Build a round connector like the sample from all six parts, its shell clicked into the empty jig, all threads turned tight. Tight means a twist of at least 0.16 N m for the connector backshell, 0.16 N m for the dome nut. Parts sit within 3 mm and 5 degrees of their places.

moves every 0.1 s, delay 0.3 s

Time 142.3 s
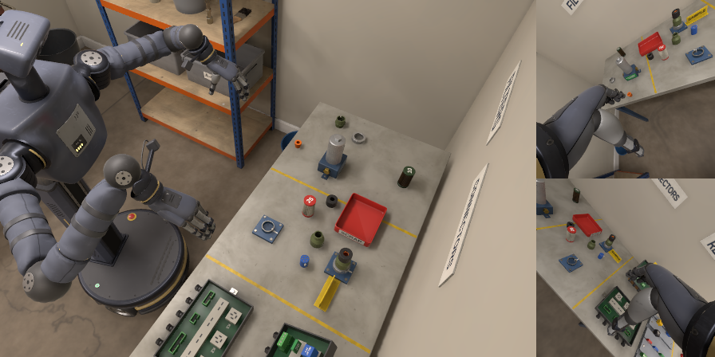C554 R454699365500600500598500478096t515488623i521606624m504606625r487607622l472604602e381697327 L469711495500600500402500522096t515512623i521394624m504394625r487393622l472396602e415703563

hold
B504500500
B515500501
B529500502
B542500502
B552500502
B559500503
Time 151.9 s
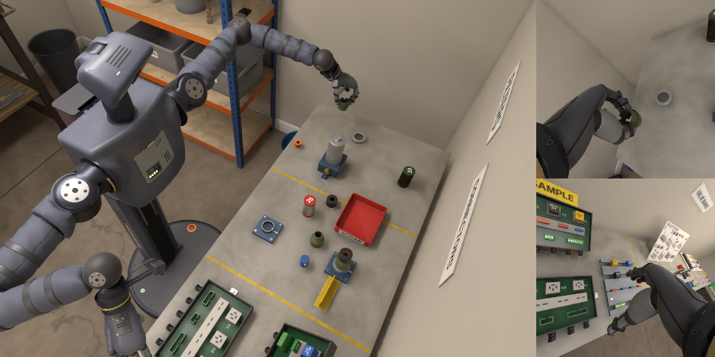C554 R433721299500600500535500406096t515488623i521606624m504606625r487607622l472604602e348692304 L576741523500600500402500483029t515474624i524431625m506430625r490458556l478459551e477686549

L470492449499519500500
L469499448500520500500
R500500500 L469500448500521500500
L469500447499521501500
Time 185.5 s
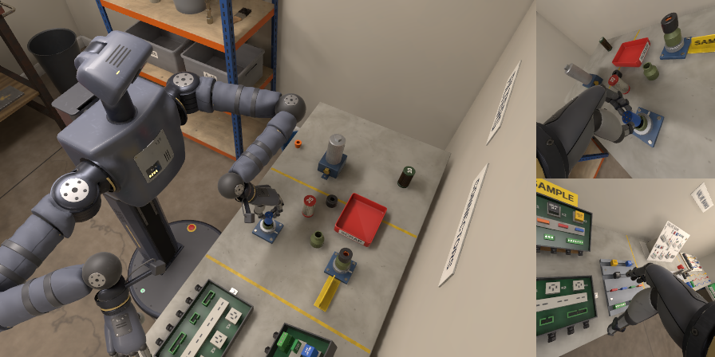C554 R433721299500600500535500406096t515488623i521606624m504606625r487607622l472604602e348692304 L503755403500600500406500465020t515469623i524434625m505434624r490458556l478458551e520695461

L498502499500495500500e499495493
L498503498500495500500e498494491
L499504499e499494494
L500505500e499495497
L500506501e499494497
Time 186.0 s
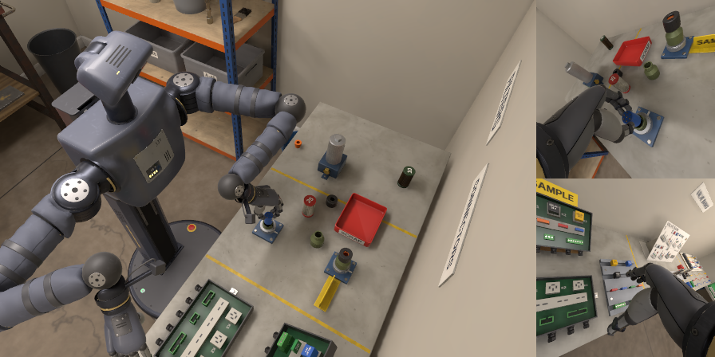C554 R433721299500600500535500406096t515488623i521606624m504606625r487607622l472604602e348692304 L503756403500600500408500462020t515469623i524434625m505434624r490458556l478458551e520695460

L500505501e499494497
L500506500500500500500e499496497
L500506499e499494496
L500505499e499493496
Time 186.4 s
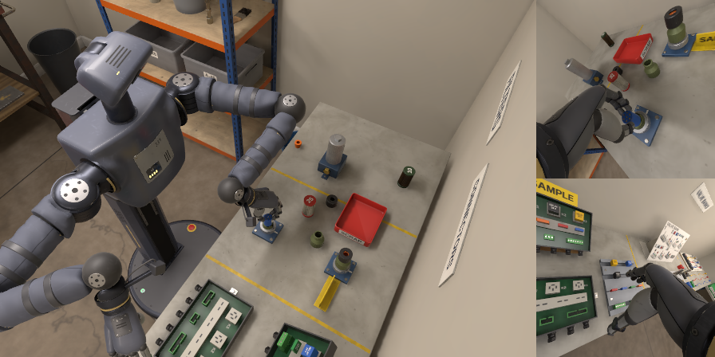C554 R433721299500600500535500406096t515488623i521606624m504606625r487607622l472604602e348692304 L502758402500600500408500460020t515469623i524434625m505434624r490458556l478458551e520692458

L500505500e498494495
L499506501e499495497
L500505500e498497496
L500505500
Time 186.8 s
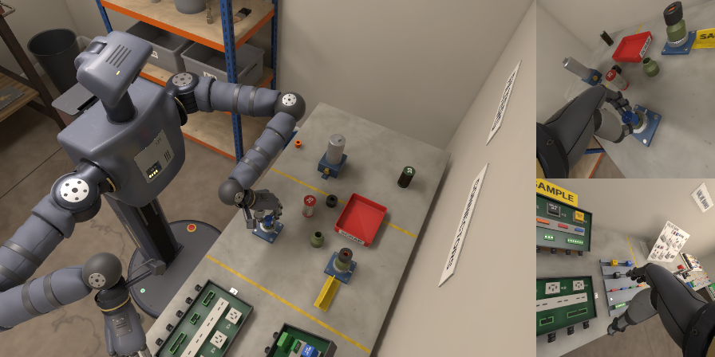C554 R434721299500600500535500406096t515488623i521606624m504606625r487607622l472604602e348691304 L503760402500600500408500460020t515469623i524434625m505434624r490458556l478458551e519689457

L500505500
L500505500
L500504500
hold
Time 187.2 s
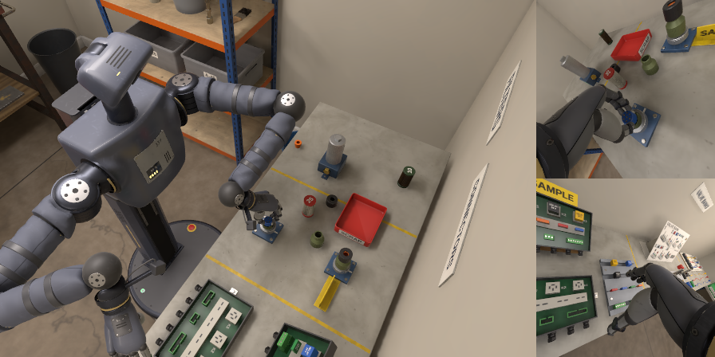C554 R433722299500600500535500406096t515488623i521606624m504606625r487607622l472604602e348693304 L503763402500600500408500460020t515469623i524434625m505434624r490458556l478458551e519688456

L500501499
Lt503480493i498512496r500499500
hold
Lt502490497i499506498m500504499
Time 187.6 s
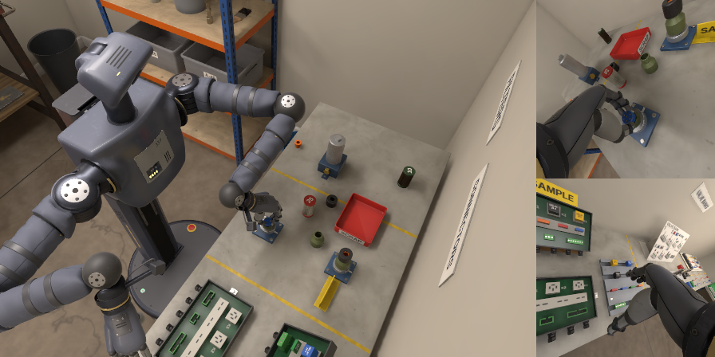C554 R433721299500600500535500406096t515488623i521606624m504606625r487607622l472604602e348693304 L503764402500600500408500460020t515469623i524434625m505434624r490458556l478458551e519689455

L500499500t500500501i501500500m500501500r500501500
Lt500501500i500498500m500498500
Lt500502500i500497500m500497500
Lt500502499i500497500m500497500
Lm500498500
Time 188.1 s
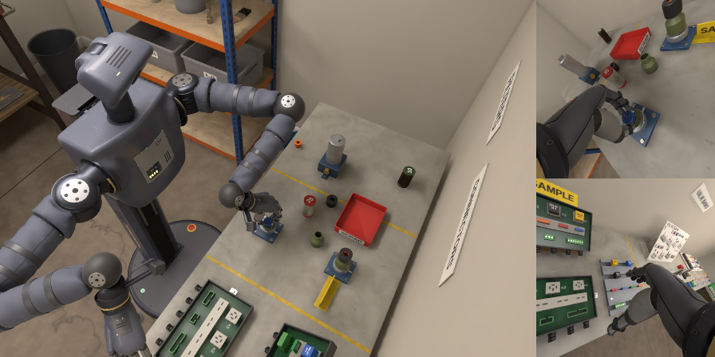C554 R433721299500600500535500406096t515488623i521606624m504606625r487607622l472604602e348693304 L503764402500600500408500460022t515471624i524433625m505433625r490458556l478458551e519689455

Lt500504500r500500501l500500501
Lr500500503l500502503
L500496500t500511501i500492501m501492501r500501504l501503504
L500490500t501515501i500487501m501487501r500502507l500501504e499490499
L503485499500501500500r500501505l500500503e499478501
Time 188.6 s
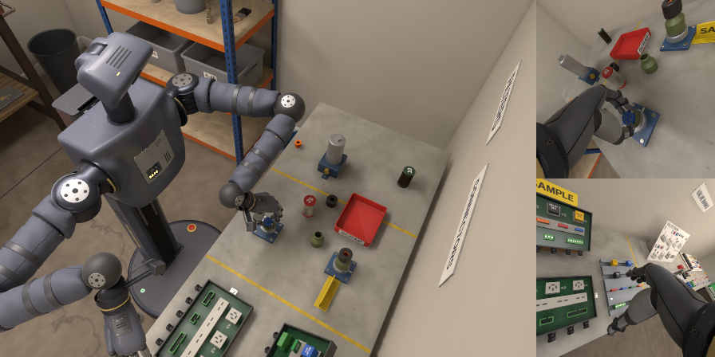C554 R433721299500600500535500406096t515488623i521606624m504606625r487607622l472604602e348693304 L503764402500600500408500460028t514473623i524430625m505430624r490458556l478458551e519689455

L508482498500504500500r500500504l500500502e498475503
L519485495500509500500t500503500r500500502e500479512
L533490492500516500500r500500502l501500502
L544496490500523500500
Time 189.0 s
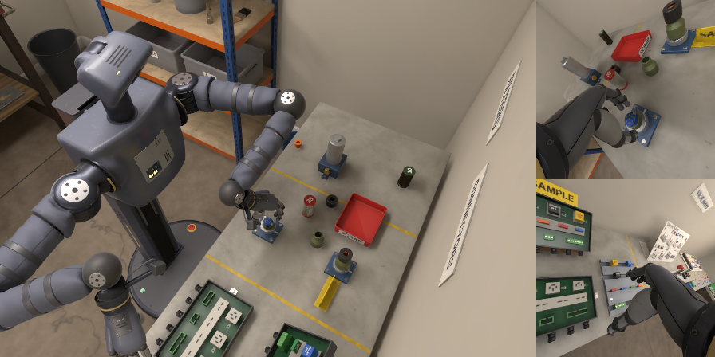C554 R434721299500600500535500406096t515488623i521606624m504606625r487607622l472604602e348692304 L503760402500600500408500460053t515487624i524419626m506419625r490460563l478460555e519685455

L549499488500528500500
L550500488500530500500l500500502
L548501488499530500500
L543503489499526499500
